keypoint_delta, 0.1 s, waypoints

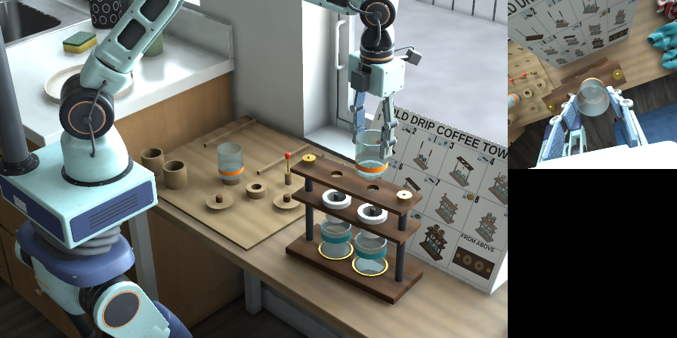R 201 807 1396, -1 100 1, 60 1 -80, 64. Base. Camera 1881, -2 53 85, 100 4 0

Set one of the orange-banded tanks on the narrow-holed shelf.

R503509495509501491496499508 B500500500
